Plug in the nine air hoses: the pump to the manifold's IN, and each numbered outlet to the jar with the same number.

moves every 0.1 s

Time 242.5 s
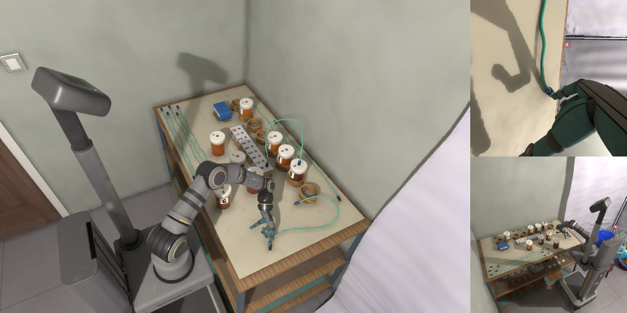C547 R526786404449574455570505429064t513490603i513595601m505536563e478697412

R508490506484494491500i501497501
R503495502i500494503
R501499500498499499500i500494503
hold
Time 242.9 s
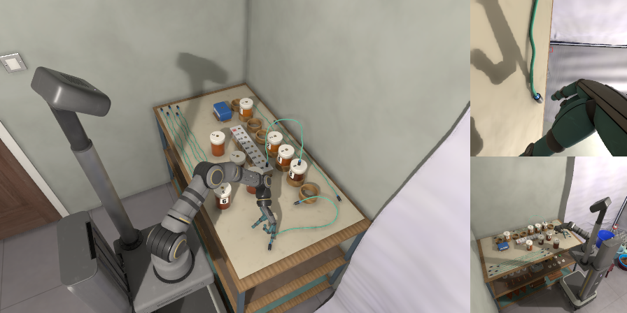C547 R528784405455572446572494431061t513490603i513590603m505536563e475701416

hold
R502497496500496501500t500504501i500495501
R503495493499492501500t500510501i500490501
R506494489499487502500t500511501i500489501
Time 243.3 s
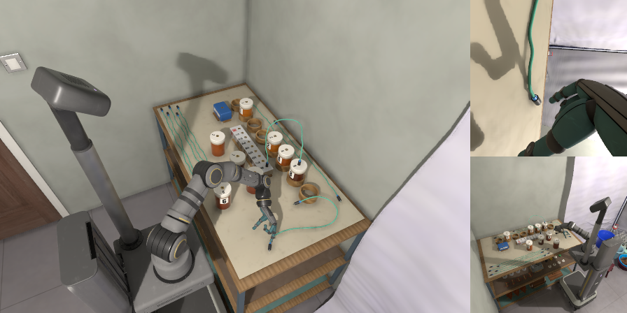C547 R528784404458571443576494436051t513496605i513582605m505536563e475700416

R508495487498483502500t500513500i500487500
R509497485497481502500t499511500i499486500
R509499486497480502500t499512500i499487500
R509501488497480502500t500513500i500487500
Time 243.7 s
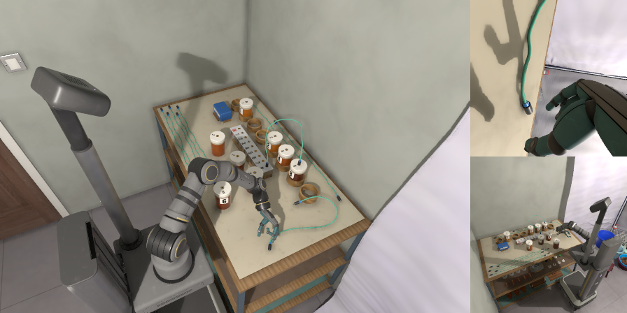C547 R532783399470568433589494454029t512509605i512566605m505536563e471696416

R509501489497480501500t500512500i500493500
R508502491497482501500t500509500i500495500
R507503493498484501500t500497500i500499500
R505504495498488501500t501503499i501491499m500500499
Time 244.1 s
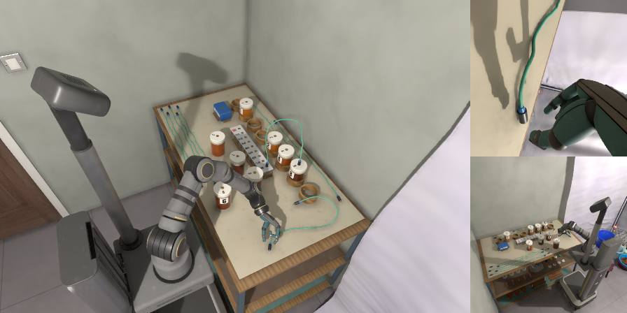C547 R535783396484565426596494474019t513517605i513561605m505536563e468694417

R504504497499491500500t500501500i500498500
R502503498t501507499i501495499
Rt501516496i502488496m500500498
Rt500501500i500500501m500501500
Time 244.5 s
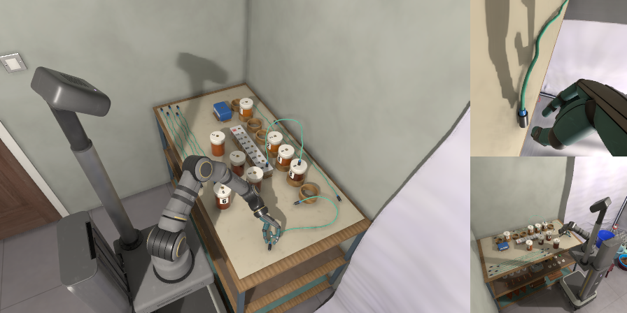C547 R536784395488565425598494480005t514526603i514551603m505536561e466694417

Rt500507499i500493499m500500499
Rt499493502i498508502m500500502
Rm500500501
hold
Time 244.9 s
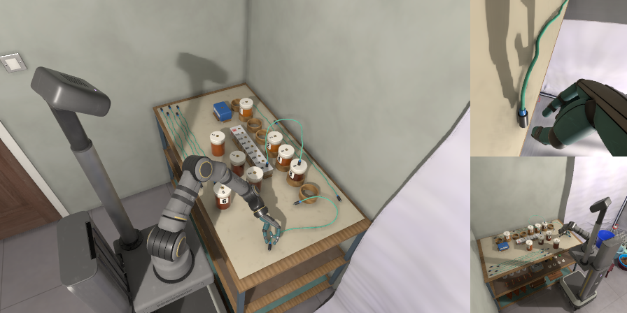C547 R536784395488565425598494480011t513523604i513556605m505536562e466694417

hold
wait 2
R499500495t500506500i500496500
R498501491500499501500
R497502487500499502500i500496500
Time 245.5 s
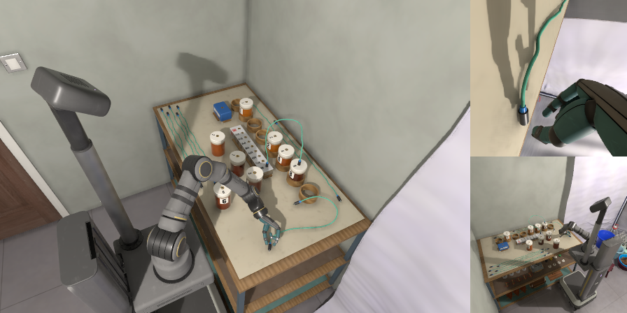C547 R535785393488565425598495480008t513525605i513555605m505536562e466694417

R496503485500498502500t500505500i500496500
R495504483500498502500t500504500i500496500
R495504484500498502500t500504500i501496500
R496506486500499502500t500505500i501495500
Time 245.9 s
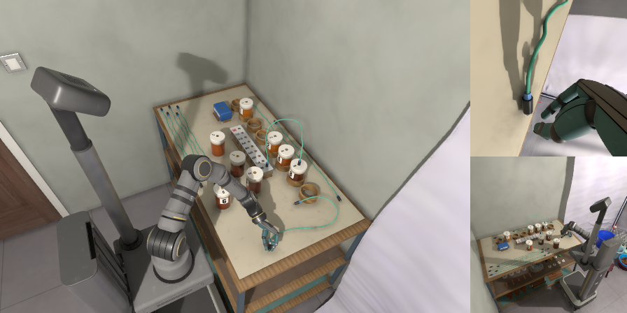C547 R534786388489564424598497483001t513530605i513551605m505536562e465693417

R498508489t500505500i501496500
R499510493500500501500t500505500i500496500
R500509496t500505500i500495500
R500509499
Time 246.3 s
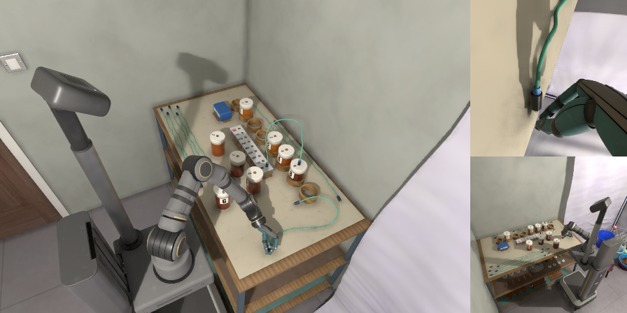C547 R533789386488564424598498483000t513535605i514546606m505536562e466694418

R500509499t500502500i501496500
R500507500t500508497i501492497
R500505499t501512495i502488495m500500498
Rt501503498i501497498m500500499
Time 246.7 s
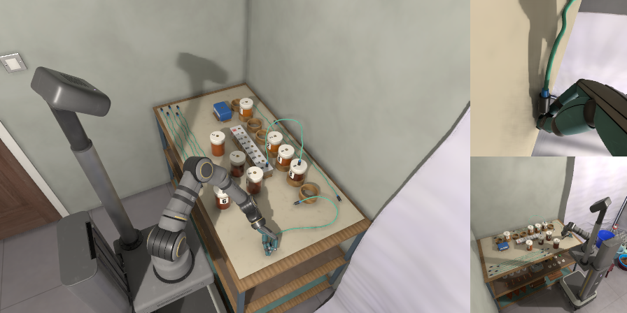C547 R533791386488564424598498483000t512537604i514544605m505537561e467696418

R501501499t500486501i499514501
Rt500473500i499525500m500500501
Ri499526500
Rt501478499i500524499m500500501
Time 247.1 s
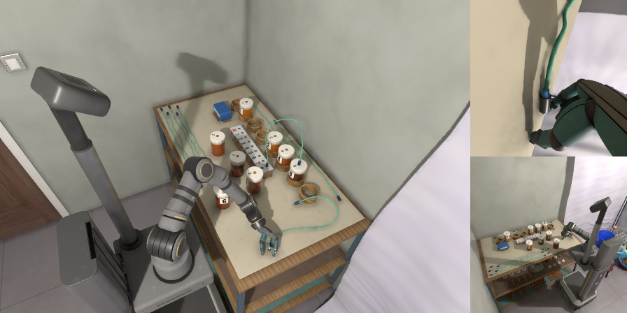C547 R533792386488564424598498483024t511515605i513566605m505536562e467696418

Rt502484498i500515498
Rt502488498i500505499
Rt503492499i500497501
Ri500494501
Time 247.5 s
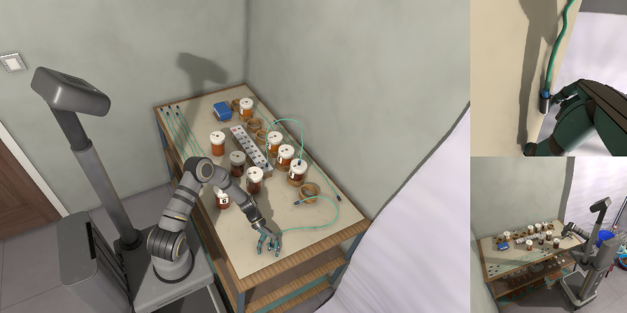C547 R533792386488564424598498483039t512503603i513573605m505536562e467696418

Rt503499500
Rt503501500
Rt503502501
Rt503503501
Rt503504501
Rt503505501
Rt503505501
Rt503506501
Rt503506500
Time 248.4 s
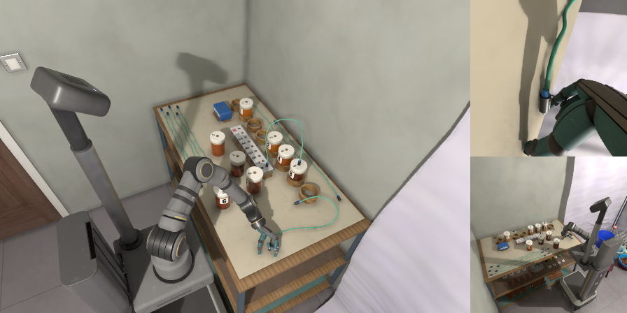C547 R533791386488564424598498483034t512506604i513570605m505536562e467696418

Rt504507500
hold
Rt504506500
Rt504506500
Rt504506500
Rt504506500
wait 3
R501500499
R501497499
R501492499t503506500i500497500
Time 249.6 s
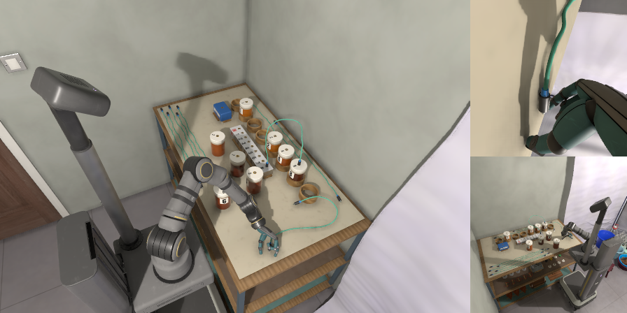C547 R533791386488564424598498483029t514512604i513570605m505536562e467696418

R501488500t500508500i499491500
R501485502t498504500i500489500
R502485509500500499500t498503500i500495500
R503486515500500498500t499503500i500495500
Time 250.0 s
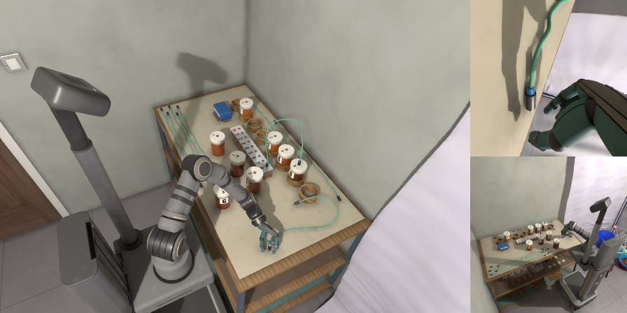C547 R533786387488564424598498483019t513517604i513561605m505536562e465693417

R504490520
R504494521499500498500t500501500i500498500
R504497519499500498500t500509498i501490498m500500499
R503498515499500498500t500502500i500497500m500500501
